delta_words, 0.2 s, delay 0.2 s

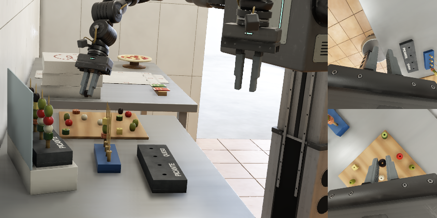R -223 359 1619, -17 87 -47, -94 0 33, 17. L 183 191 1038, 0 100 0, -91 0 42, 20. Camera 490, 2 24 97, 100 -7 0

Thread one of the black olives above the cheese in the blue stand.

R right 39 up 42 near 94 tipaway 0 close 3 L right 0
